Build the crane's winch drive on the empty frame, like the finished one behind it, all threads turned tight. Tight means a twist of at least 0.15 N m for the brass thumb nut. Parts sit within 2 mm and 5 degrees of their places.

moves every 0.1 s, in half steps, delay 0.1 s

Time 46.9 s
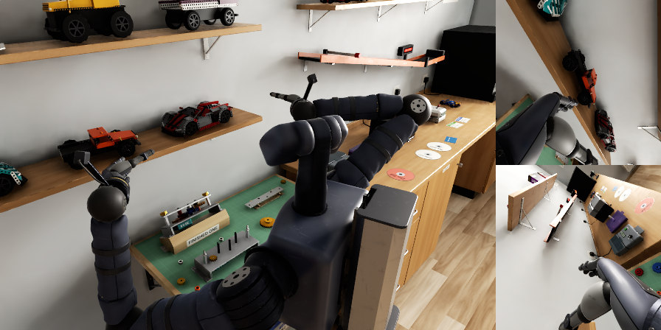C527 R528588556439496579573536558096t515488623i521606624m504606625r487607622l472604602e614581491 L423595452542487590580459456096t515512623i521394624m504394625r487393622l472396602e424671385

hold
B498500494
B493500481
B486500463
R509498499 B480501448
R511498498 L508496501 B477501439
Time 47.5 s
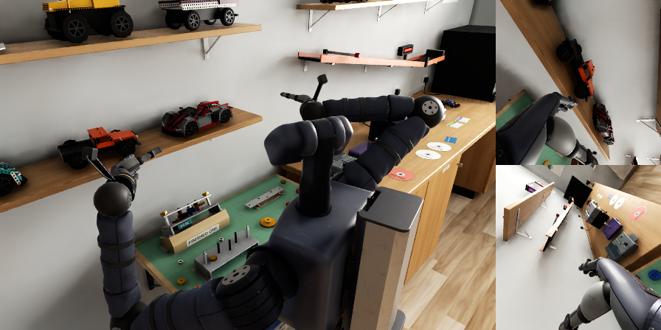C527 R547588553448496585579536550096t515488623i521606624m504606625r487607622l472604602e627581480 L432595460551487585575459449096t515512623i521394624m504394625r487393622l472396602e427671393

B477501439
B480501447
B485501459
B491500477
R494502503 L496502500
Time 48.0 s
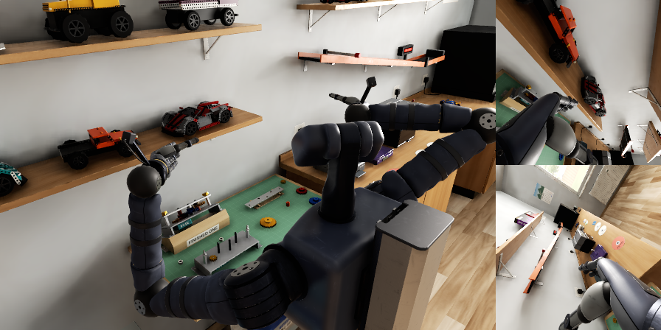C527 R582587543463496593586536536096t515488623i521606624m504606625r487607622l472604602e647582458 L452595473565487575565459436096t515512623i521394624m504394625r487393622l472396602e434671408

hold
R494500501
L498500500
hold
hold
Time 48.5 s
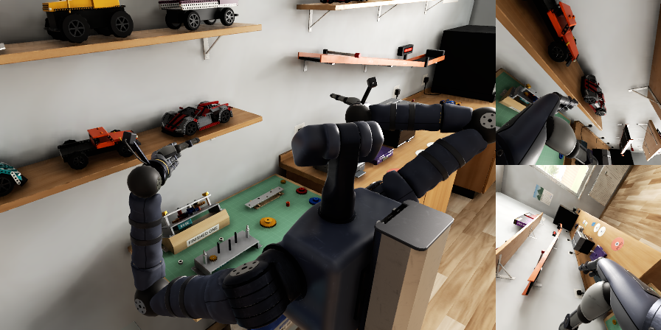C527 R581588544463496593586536536096t515488623i521606624m504606625r487607622l472604602e646581458 L451595472565487575565459436096t515512623i521394624m504394625r487393622l472396602e434671408

hold
hold
hold
Li498500500m500512501r500507501l500501500
Li496500500m500543488r500533498l502518507
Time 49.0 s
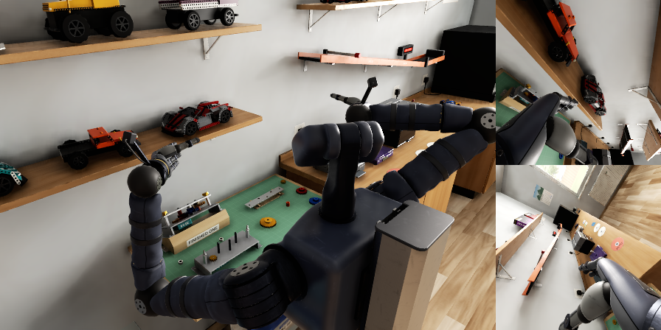C527 R581588544463496593586536536096t515488623i521606624m504606625r487607622l472604602e646581458 L451595472565487575565459436096t515512623i521394624m504396626r487395622l472396602e434671408

Li495500500m501559464r502561474l505549500
Lm502544454r502555453l507563475
Li498500500m502520465r504531452l505544455
Lr502508473l503516461
Lm501502493r500501491l501501481
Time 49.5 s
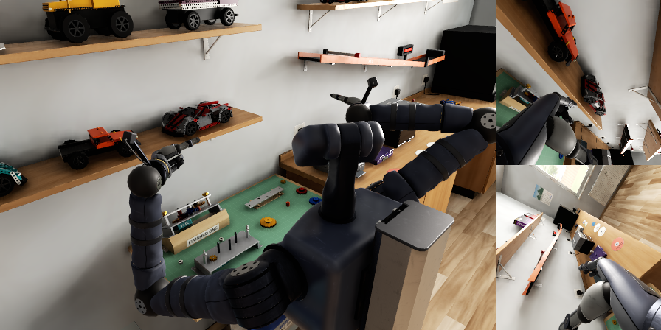C527 R581588544463496593586536536096t515488623i521606624m504606625r487607622l472604602e646581458 L451595472565487575565459436072t515512623i516395624m506456579r490460572l478462568e434671408

Lm500501495r500500494l501500493
L499512492500502504500t500493501i500507501l501500496
L494536477496508516500t500488501i500511501l500499497
L490556465493512523500t500487501i500512501
L489566457491514529500t500489498i499513492
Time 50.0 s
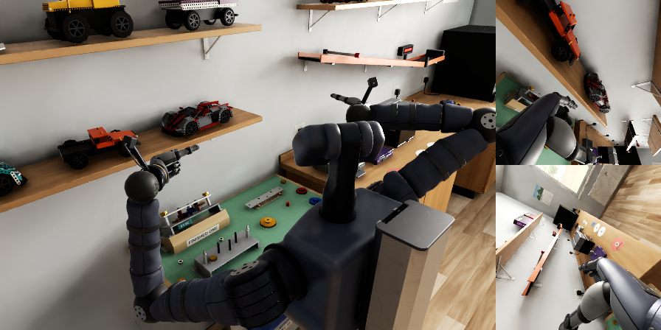C527 R581588544463496593586536536096t515488623i521606624m504606625r487607622l472604602e646581458 L450602468570496572566464434055t515501624i516405625m506457574r490460566l479461560e434675401

L491572453491516531500t500489492i500514487
L491572453491516531500t501486483i501513483
L491572455491516531500i501510489e510532445
L491572455491516531500t500490489i501510495e513530449
L491574455491516531500t500490496i501509499
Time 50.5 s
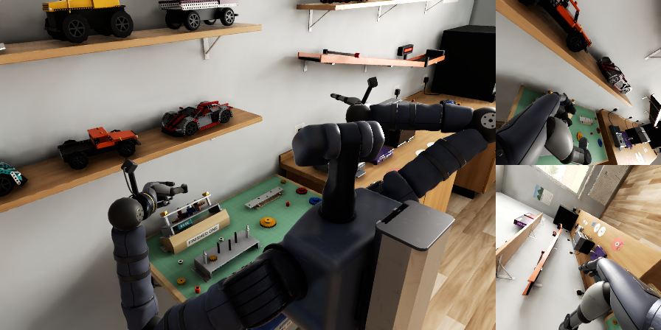C527 R581587544463496593586536536096t515488623i521606624m504606625r487607622l472604602e646581458 L447623455576523560564477427027t516483608i516426608m506457574r490460566l479461560e436684385

L491572455491516531500i501505500e508522428
L493572457491516531500t500497500i500503500e505514414
L492574459491516531500
L492576461491516531500t500501500i500501500
L491578467491516531500t501497500
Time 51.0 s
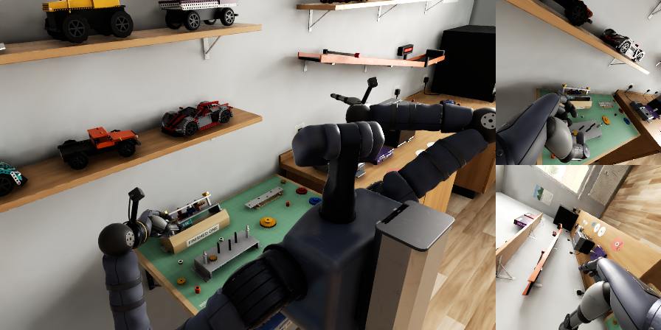C527 R581587543463496593586536536096t515488623i521606624m504606625r487607622l472604602e646581458 L445645442573550546558489419017t516477607i517432608m506457574r490460566l479461560e440690366

L491580473491516531500t501497499i501505499r500500499l500500499
L488582479490516533500t500499500i500501500l501500500
L487584489490516533500t500497499i500504499l500500499e529518471
L488584503491516531500t500499500i499498500l500500501e526518483
L488582523491516531500
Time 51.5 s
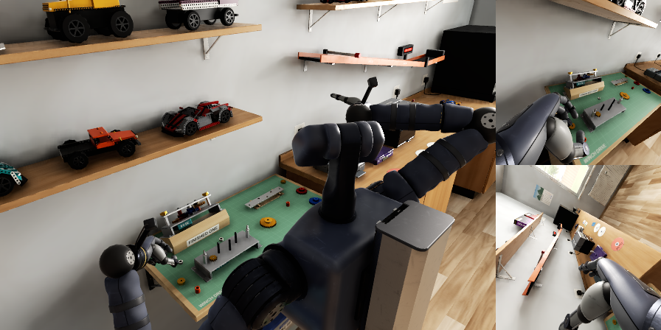C527 R581587543463496593586536536096t515488623i521606624m504606625r487607622l472604602e646581458 L441669437560574530547497412012t517473606i518435607m506457574r490460566l478461559e447695356

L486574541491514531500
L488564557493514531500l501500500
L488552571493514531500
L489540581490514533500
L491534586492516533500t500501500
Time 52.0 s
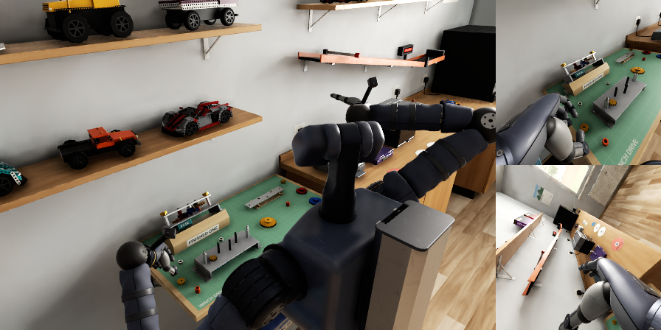C527 R581588544463496593586536536096t515488623i521606624m504606625r487607622l472604602e646581458 L437687453539591515533501406013t517473606i517433607m506457574r490460566l479461560e444694364

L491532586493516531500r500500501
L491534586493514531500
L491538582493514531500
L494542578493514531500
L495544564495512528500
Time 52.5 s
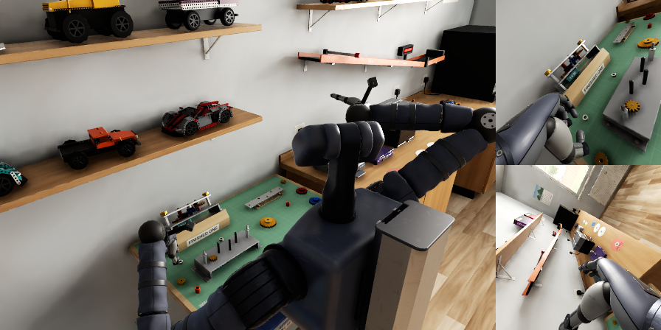C527 R581588544463496593586536536096t515488623i521606624m504606625r487607622l472604602e646581458 L434698475512599503518500402014t517474606i517433607m506457574r490460566l479461560e441690382

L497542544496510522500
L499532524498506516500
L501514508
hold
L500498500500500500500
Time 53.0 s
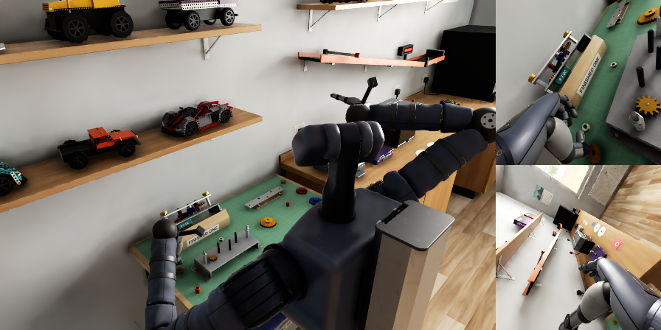C527 R581588544463496593586536536096t515488623i521606624m504606625r487607622l472604602e646581458 L433705481500600500513500401014t517474606i517433607m506457574r490460566l479461560e442691386

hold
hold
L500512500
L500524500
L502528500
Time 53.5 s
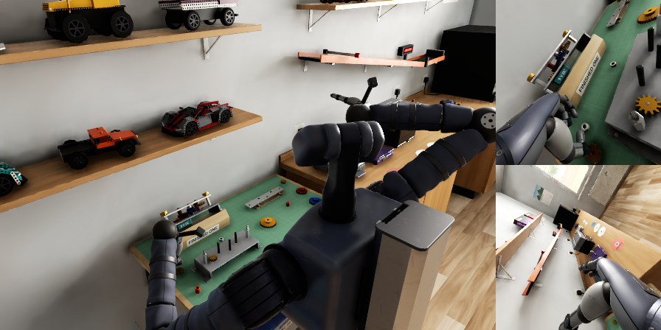C527 R581588544463496593586536536096t515488623i521606624m504606625r487607622l472604602e646581458 L433707481500600500513500401014t517474606i517433607m506457574r490460566l479461560e442691385

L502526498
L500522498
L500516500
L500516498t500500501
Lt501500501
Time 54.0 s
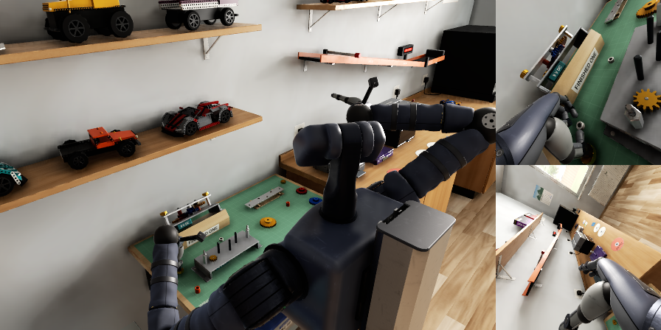C527 R581587543463496593586536536096t515488623i521606624m504606625r487607622l472604602e646581458 L433710482500600500513500401014t516473606i517433607m506457574r490460566l479461560e443692385

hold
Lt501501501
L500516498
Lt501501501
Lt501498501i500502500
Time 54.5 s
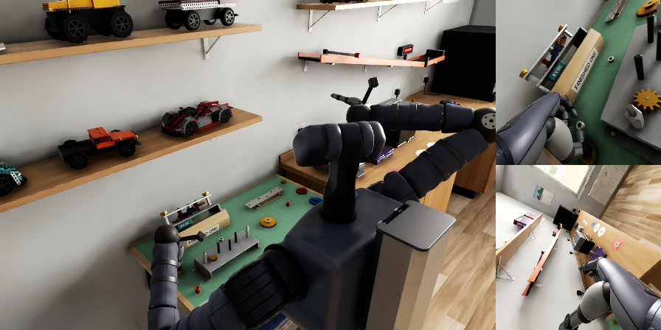C527 R581588543463496593586536536096t515488623i521606624m504606625r487607622l472604602e646581458 L433711482500600499513499401013t517473606i517433607m506457574r490460566l479461560e443692385

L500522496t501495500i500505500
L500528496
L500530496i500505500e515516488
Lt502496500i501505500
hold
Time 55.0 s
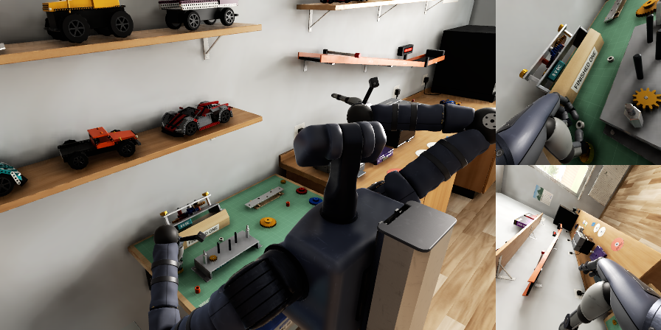C527 R581587543463496593586536536096t515488623i521606624m504606625r487607622l472604602e646581458 L433711481499600499513499401007t515470606i518439608m506457574r490460566l479461560e444693385

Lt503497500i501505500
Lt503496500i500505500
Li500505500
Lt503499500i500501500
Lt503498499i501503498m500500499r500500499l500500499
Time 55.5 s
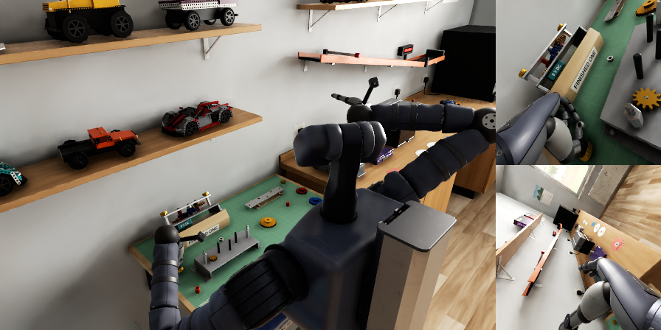C527 R581587543463496593586536536096t515488623i521606624m504606625r487607622l472604602e646581458 L433711481499600499513499401003t515467606i518442609m506457574r490460566l479461560e444693385

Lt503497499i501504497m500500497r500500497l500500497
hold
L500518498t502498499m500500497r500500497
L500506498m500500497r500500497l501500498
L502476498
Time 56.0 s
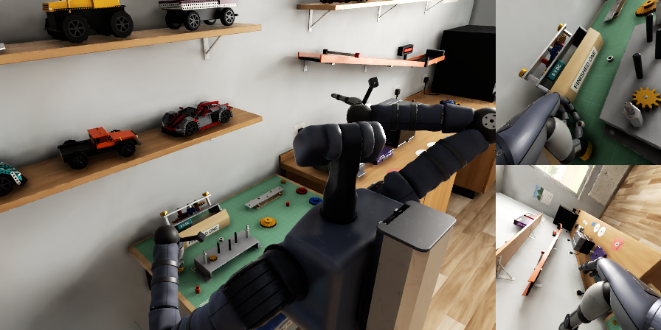C527 R581588544463496593586536536096t515488623i521606624m504606625r487607622l472604602e646581458 L433711481500600499513499401002t516466606i518441608m506457570r490460562l479461557e444693385

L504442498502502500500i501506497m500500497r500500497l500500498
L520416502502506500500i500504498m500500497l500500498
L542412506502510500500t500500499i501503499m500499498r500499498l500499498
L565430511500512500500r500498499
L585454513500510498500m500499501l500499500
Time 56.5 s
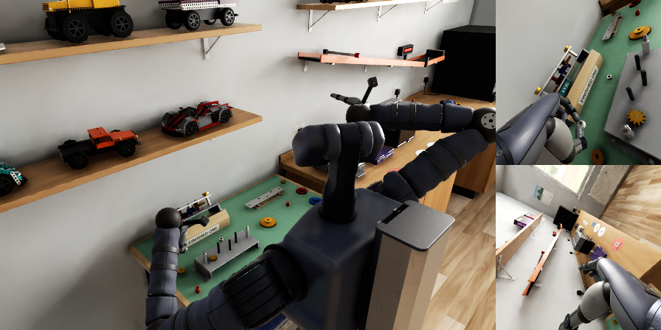C527 R581587544463496593586536536096t515488623i521606624m504606625r487607622l472604602e646581458 L442692482500600500506500400003t518467606i519442608m506456566r490460559l479460554e441688392

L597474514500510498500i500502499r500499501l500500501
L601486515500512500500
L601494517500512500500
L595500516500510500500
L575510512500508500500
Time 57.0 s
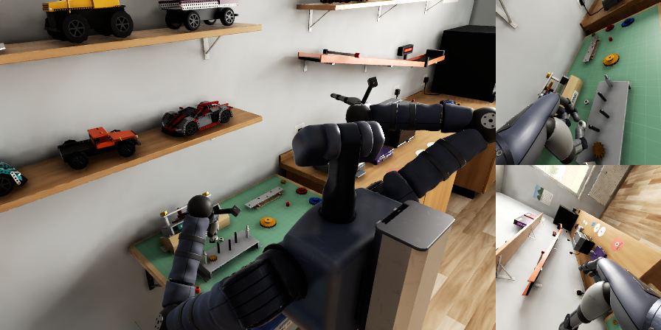C527 R581588544463496593586536536096t515488623i521606624m504606625r487607622l472604602e646581458 L469688487500600500496500400003t518467606i519442608m506456567r490459560l478460555e448689403

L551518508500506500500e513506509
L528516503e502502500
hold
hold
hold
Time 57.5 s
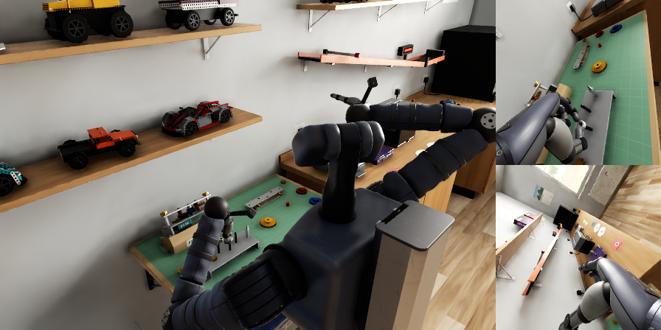C527 R581588544463496593586536536096t515488623i521606624m504606625r487607622l472604602e646581458 L476691488500600500493500400003t518467606i519442608m506456567r490459560l478460555e449690405

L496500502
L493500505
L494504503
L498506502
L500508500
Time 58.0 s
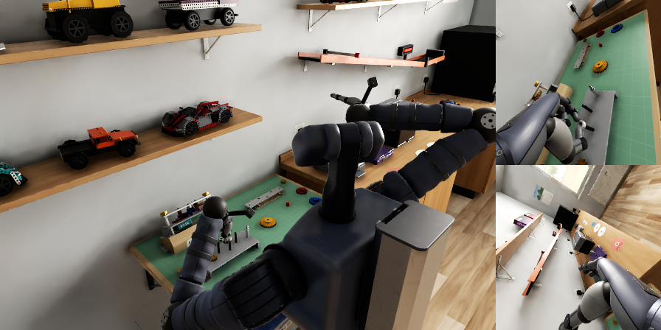C527 R581588544463496593586536536096t515488623i521606624m504606625r487607622l472604602e646581458 L475691488500600500493500400003t518467606i519442608m506456567r490459560l478460555e449690404

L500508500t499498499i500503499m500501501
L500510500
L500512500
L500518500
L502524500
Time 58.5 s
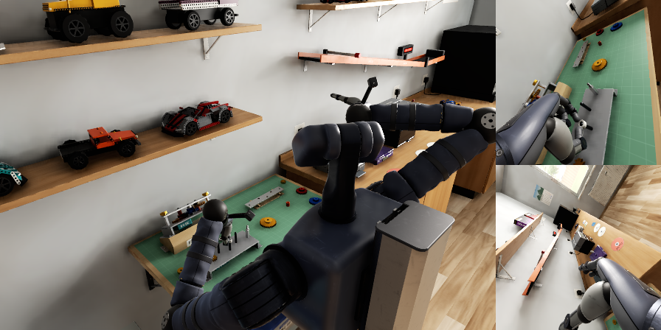C527 R581587544463496593586536536096t515488623i521606624m504606625r487607622l472604602e646581458 L475695488500600500493500400002t517467606i518443608m506457568r490459560l478460555e449691403

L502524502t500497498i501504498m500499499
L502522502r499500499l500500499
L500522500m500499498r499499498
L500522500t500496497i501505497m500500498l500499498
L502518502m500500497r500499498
